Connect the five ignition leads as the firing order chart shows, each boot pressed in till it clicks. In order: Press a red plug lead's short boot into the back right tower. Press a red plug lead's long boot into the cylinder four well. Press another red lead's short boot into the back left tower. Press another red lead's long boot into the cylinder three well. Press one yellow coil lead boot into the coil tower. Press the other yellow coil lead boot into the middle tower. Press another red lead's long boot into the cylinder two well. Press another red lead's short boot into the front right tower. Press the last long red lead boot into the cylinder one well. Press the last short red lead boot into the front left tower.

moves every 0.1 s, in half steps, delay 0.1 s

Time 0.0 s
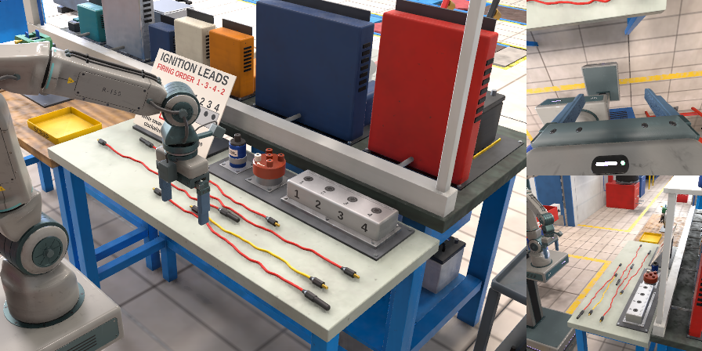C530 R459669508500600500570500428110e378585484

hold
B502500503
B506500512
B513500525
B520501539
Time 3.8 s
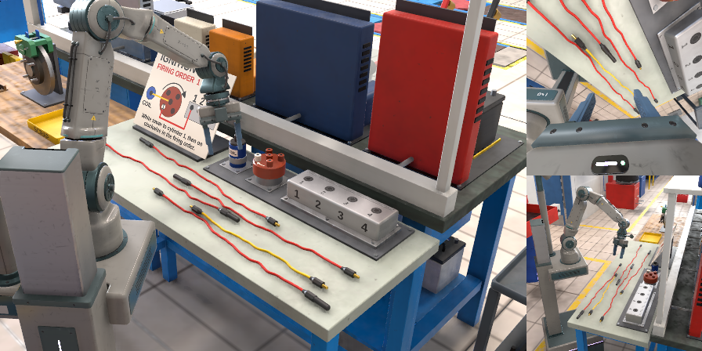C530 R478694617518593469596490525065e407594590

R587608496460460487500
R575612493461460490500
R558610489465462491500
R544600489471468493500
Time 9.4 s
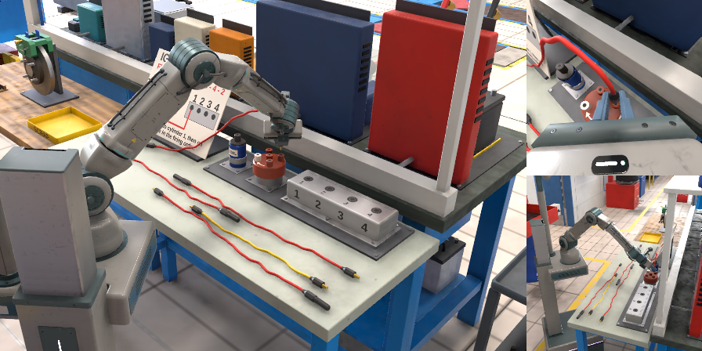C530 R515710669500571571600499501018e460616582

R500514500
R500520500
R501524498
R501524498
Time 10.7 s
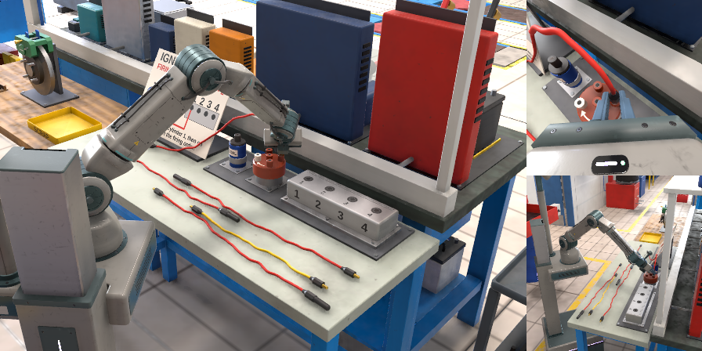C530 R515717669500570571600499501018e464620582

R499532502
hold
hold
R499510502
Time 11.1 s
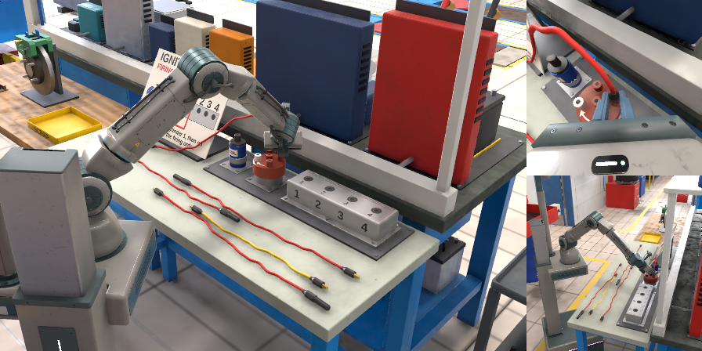C530 R515718669500569572600499501018e465621582

R499498502
R499496502
hold
hold
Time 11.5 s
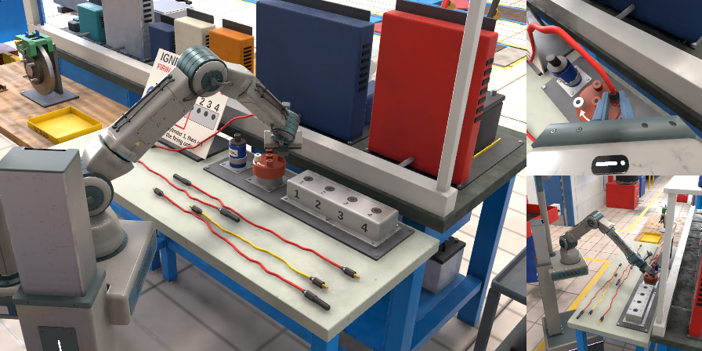C530 R515718669500571571600500501018e464621582

R500498500 B500500500
hold
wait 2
R500500500
hold
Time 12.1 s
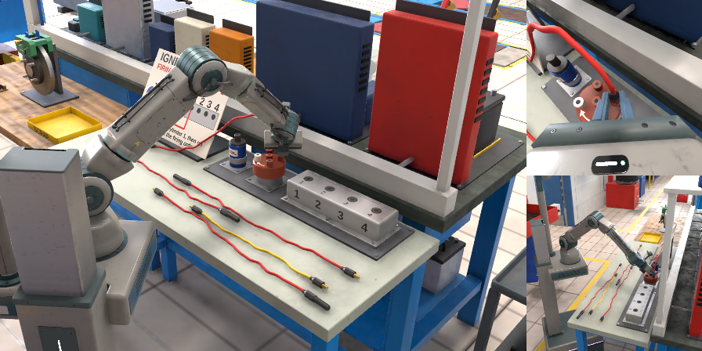C530 R515718669500571571600500501018e464621583

hold
hold
R500500500500500500513
hold
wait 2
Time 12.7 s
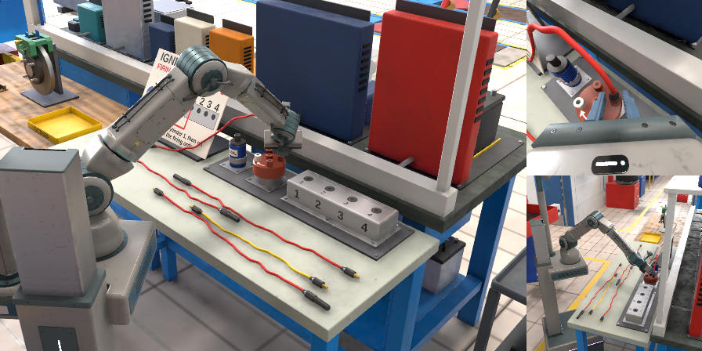C530 R515718669500571570600500501031e464621583

R499496497
R499484487
R492468476500502500500
R473446472499504502500
R449430482496508507500
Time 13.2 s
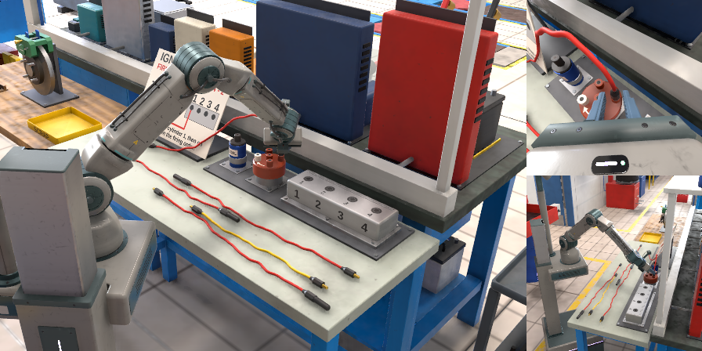C530 R514714666500571570600500500031e462618581

R421436514488520518500
R401456542480532530500
R396472557476538535500
R403480557475540536500
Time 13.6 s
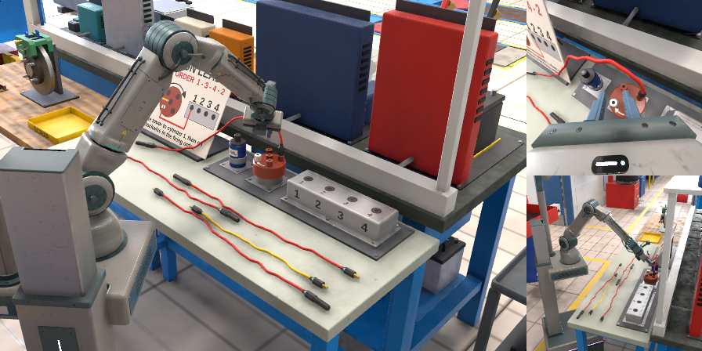C530 R498702670501577563598513483031e447606583

R407488555474542538500
R409494556474544538500
R407498558474544538500
R407500558475542536503
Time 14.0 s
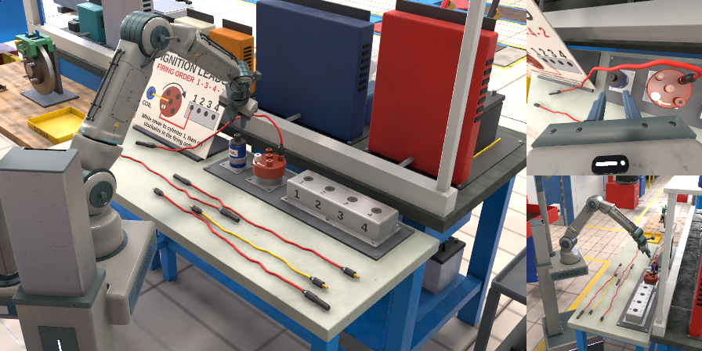C530 R481700680497586551585530456031e432603595

R406504560475542536500
R408508561477542538504
R408512561477542538500
R409516559475542536500
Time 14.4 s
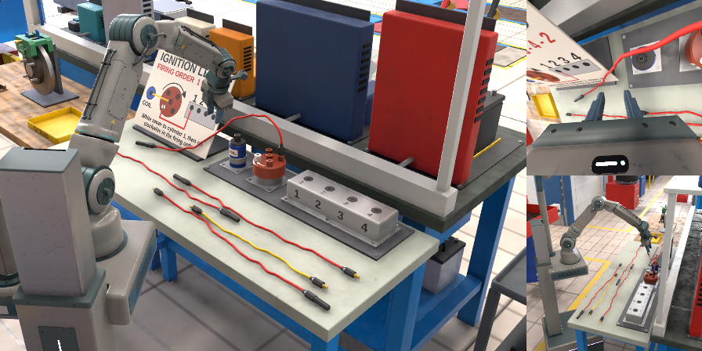C530 R460701693485592537554539425035e422607607

R408518561474542538500
R408522561477542538500
R411528560477542538500
R411534560477542538500
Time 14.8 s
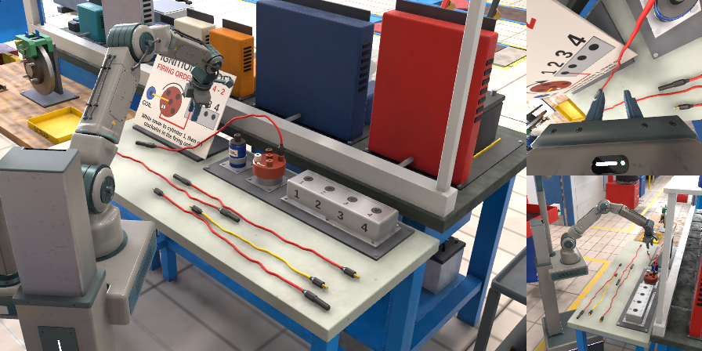C530 R441705706470592527519533408035e418616618

R413540560477542538500
R415546558477542538500
R418556556477542538500
R422570554476540535500
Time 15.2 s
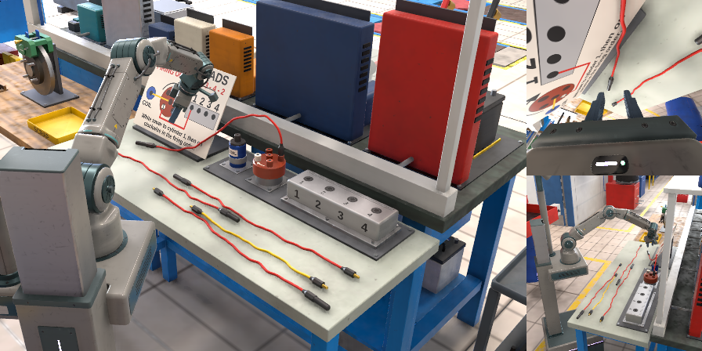C530 R423714718454586523484517403035e416629629

R432584546481532528500e492582543
R446586536488522521500e492576536
R468572522495512511500
R486548510499506504500
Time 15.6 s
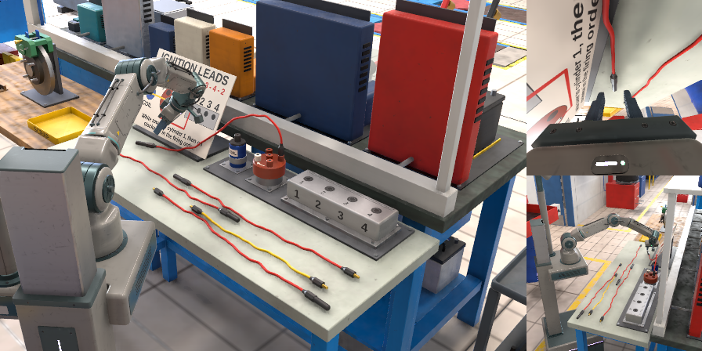C530 R410730726443579523463500407035e415645638

R496524502
hold
hold
hold
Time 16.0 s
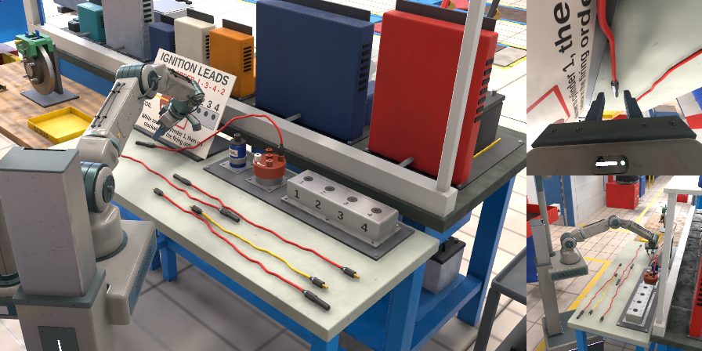C530 R409735727443579524461500408035e415650639

hold
R496504502
R491512503
R481524506
R473532508499502497500
R469538510
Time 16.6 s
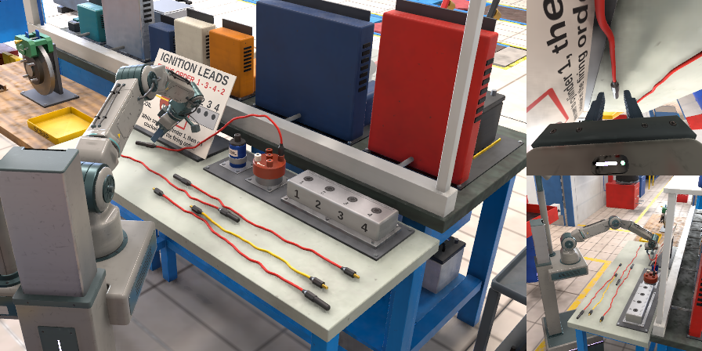C530 R408737728443579524461500408035e414651640

R472538510
R482530509
R488518507
R493508503
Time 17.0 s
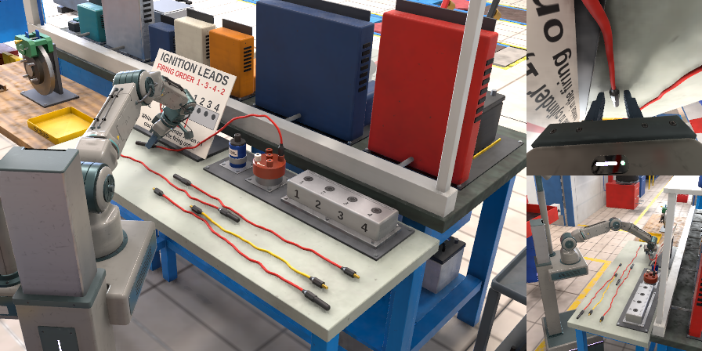C530 R402745730444580524460500408035e411656642

hold
R500500500500500500466
hold
hold
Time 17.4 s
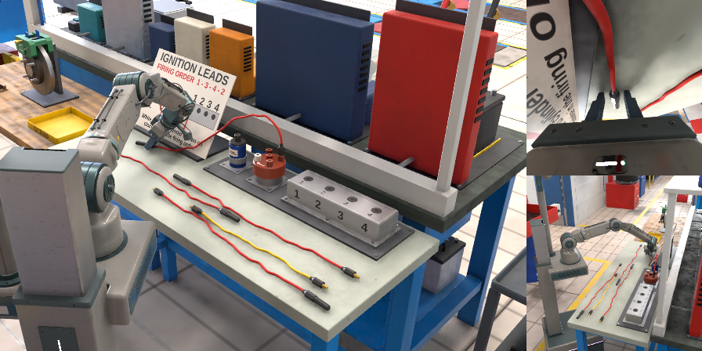C530 R401745730444580524460500408032e411657642

hold
R500500500
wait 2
R499484494
R501466484
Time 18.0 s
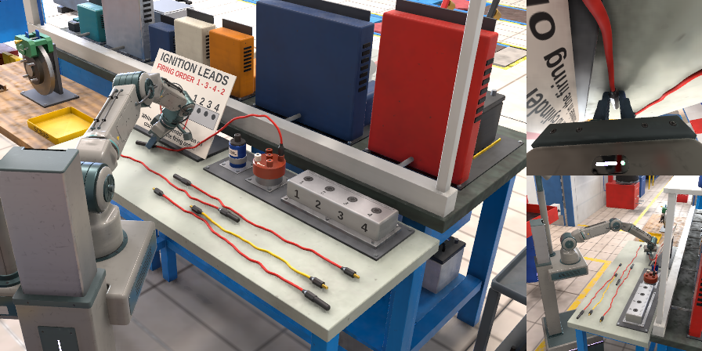C530 R401745730444580524460500408017e411657642

R505446453501498498500
R510438417501496496500
R516434388502494489500
R523436373502490482500
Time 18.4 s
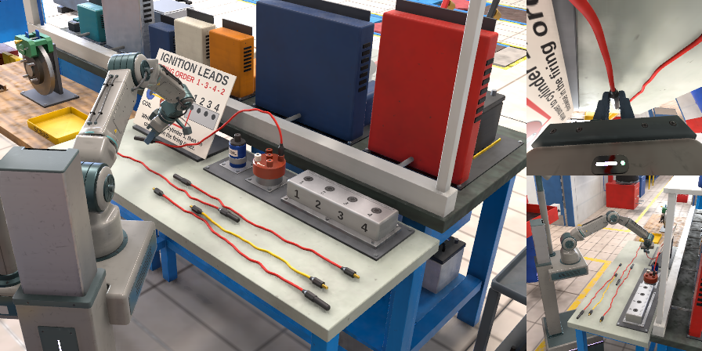C530 R402735718446581524462502408017e410641637

R532442367503486478500
R541448366504484473500
R548452366504482469500e473402412
R554454367504482466500
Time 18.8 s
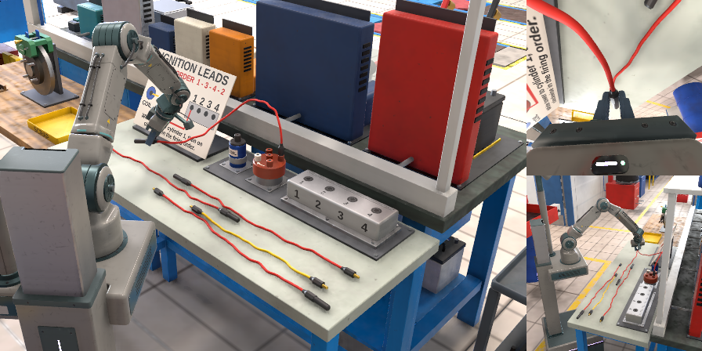C530 R409723691458588523472511405017e407616620

R560456369504482466500
R569460370504482466500
R575462372505480467500
R579464377505480467500
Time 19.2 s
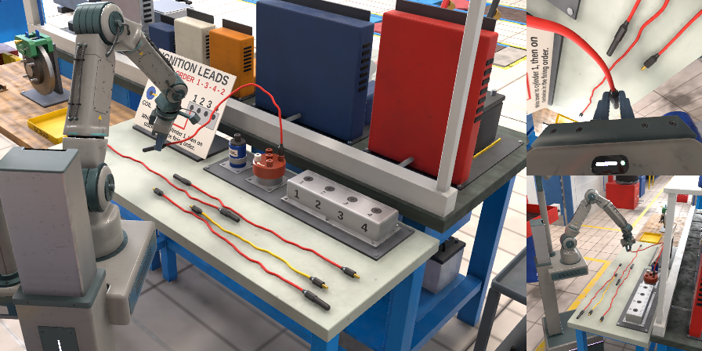C530 R422714665476595522488520403016e403599600

R588466381504482466500
R596470384504482466500
R601472387505482467500
R606474391505482467500
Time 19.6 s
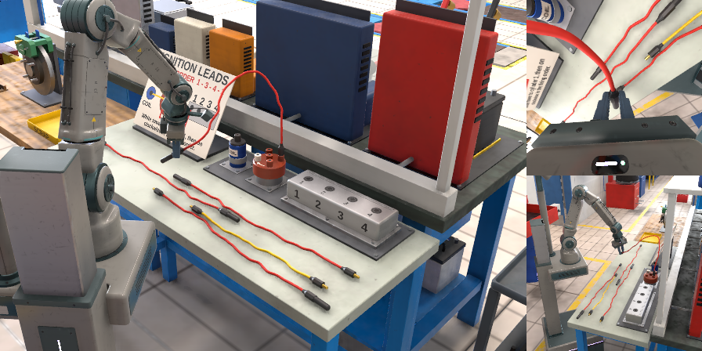C530 R439708641495597524506525403016e404589580

R614476396504482466500
R620480402504482466500
R626484411506482466500
R629484416506482466500
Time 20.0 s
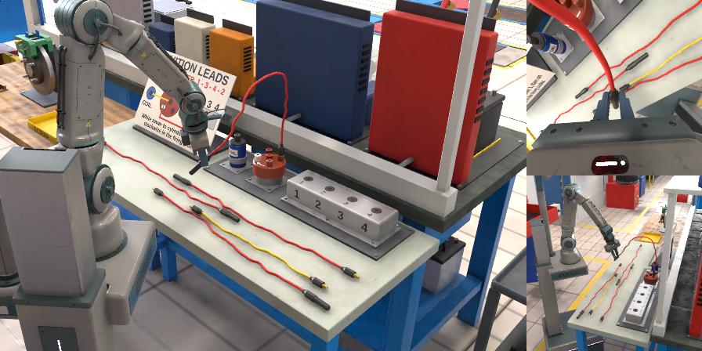C530 R462703620513595529525525406016e405586564

R629488424505482467500
R627490434505482467500
R629494442505482467500
R630494448505482467500
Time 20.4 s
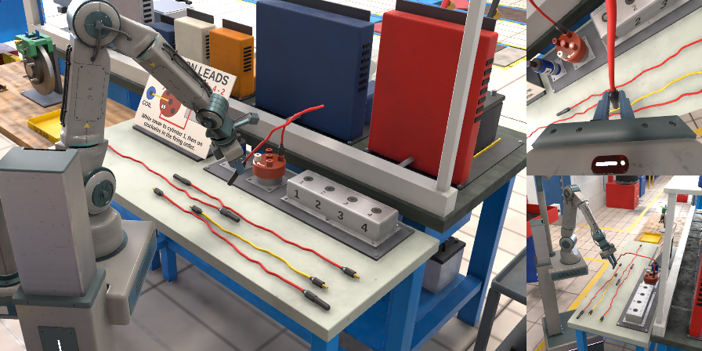C530 R488701606530588536542522412016e410586563

R634496453505482467500
R641498456506482466500
R647500462506482466500
R648502470506480466500
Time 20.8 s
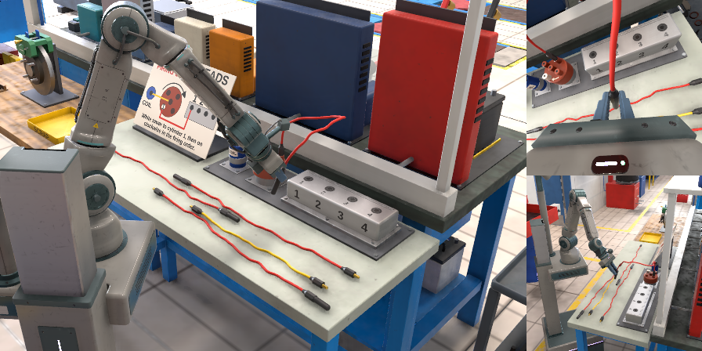C530 R516701596543579544556515419016e426591568

R649506480505482467500
R649510487506484470500
R648514496505486475500
R645518504505488479500
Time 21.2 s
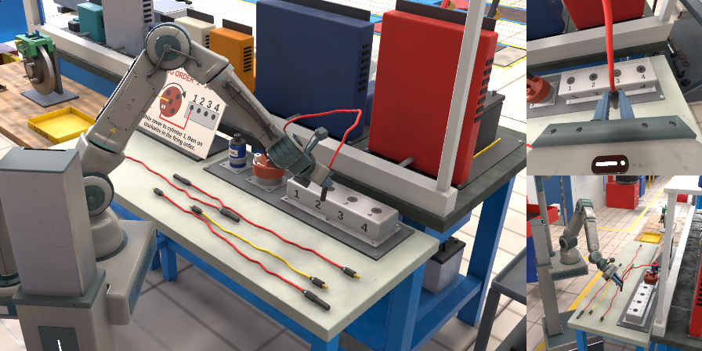C530 R546703592552567552568505427016e448602571

R637522516502492487500
R625526527
R595524531
R562518530501500498500
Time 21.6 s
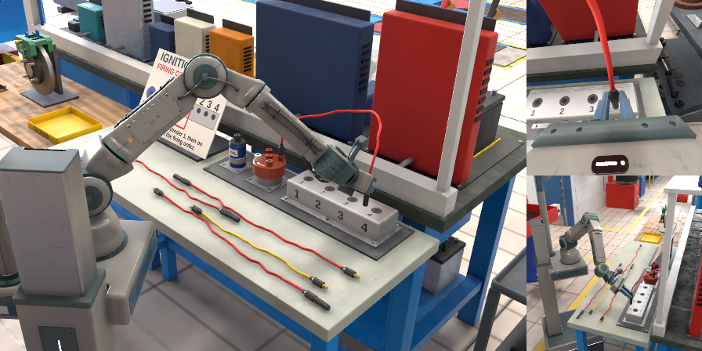C530 R574708595554563556571501430016e467620573

R531508521
hold
hold
R498500503
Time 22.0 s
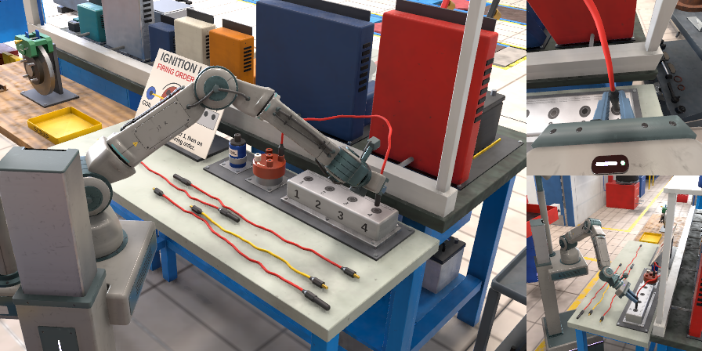C530 R580709598555562556571501430016e472627574

hold
hold
hold
hold
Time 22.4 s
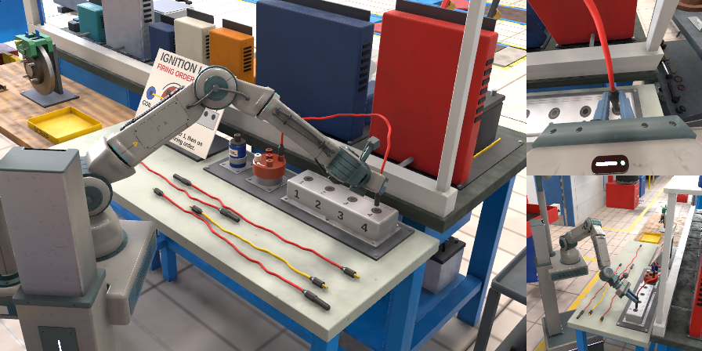C530 R579710598555562556571501430016e472627574

R499504497
R500510493501500498500
R500518493
R501522496499500497500
R500520500
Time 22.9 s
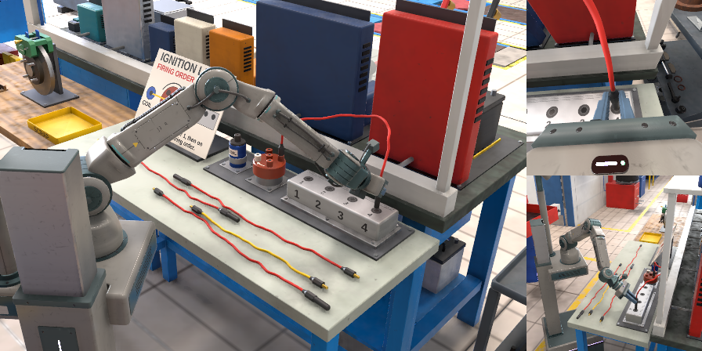C530 R579712597555562556571501430016e473628574

R500514500
R500510500
hold
hold
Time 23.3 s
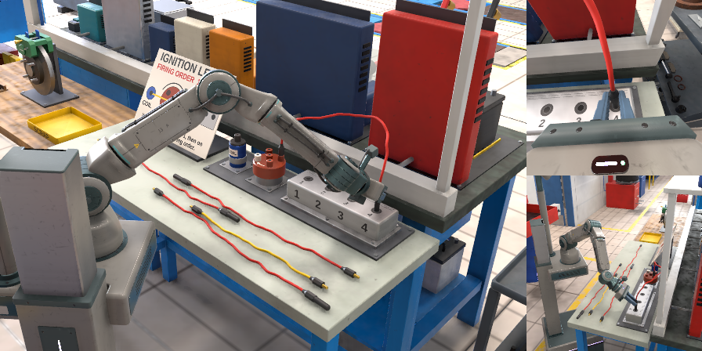C530 R579715597555562556571500430016e474630574

hold
hold
hold
R500500500
R500508500
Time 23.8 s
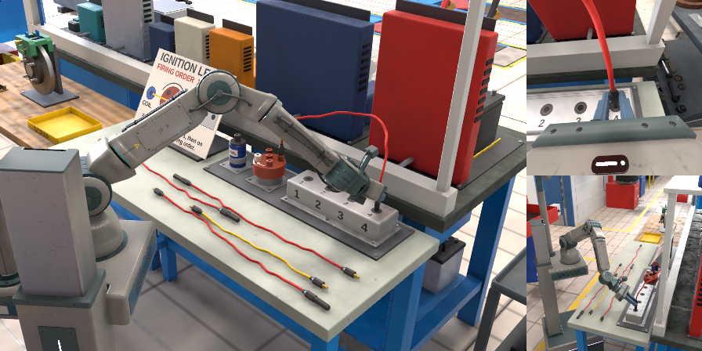C530 R579715597555562556571500430016e474630574

R500518500
R500530500
R502536501
R502544501
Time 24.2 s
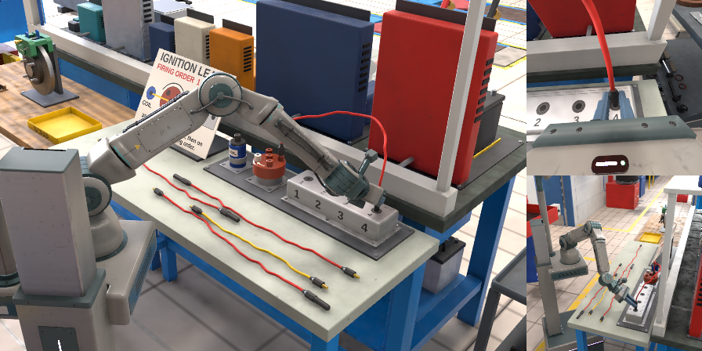C530 R579718597556561556571500430016e475631573

R502546501e514528507
R502552501
R502542501
R502528501
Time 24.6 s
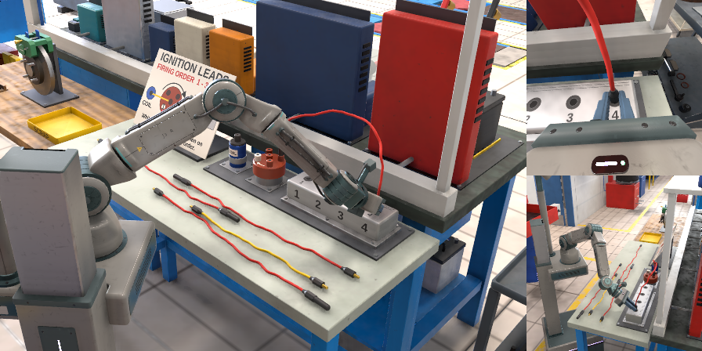C530 R579724597556561557571500430017e477635574

hold
hold
hold
R502512501
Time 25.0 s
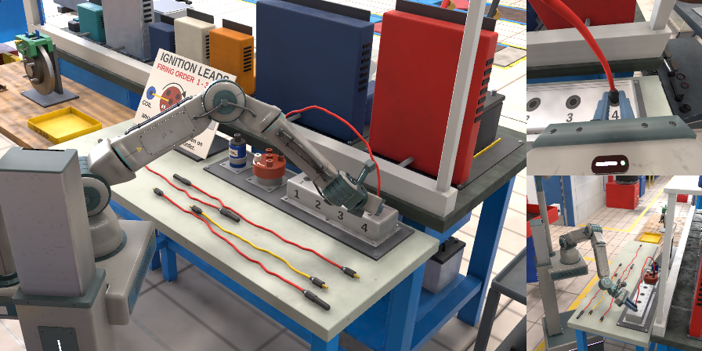C530 R579724597556560557571500430016e478636574

R502498501
R502496501
hold
hold
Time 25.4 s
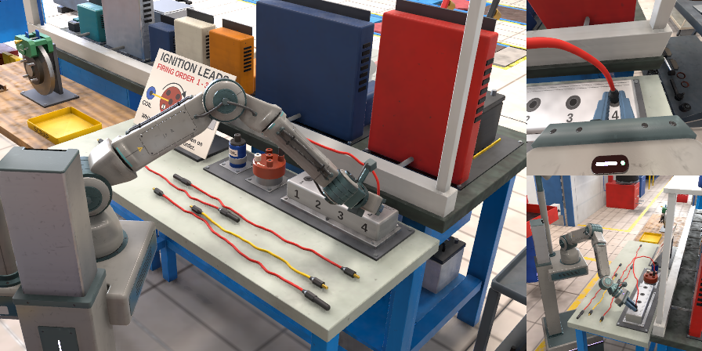C530 R579724597555562556571500430016e477635574

hold
hold
hold
hold
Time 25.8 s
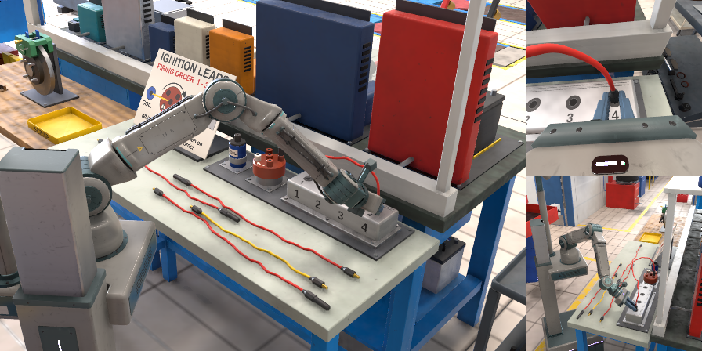C530 R579724597555562556571500430016e477635574

hold
hold
hold
R500500500
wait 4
R500500500500500500514
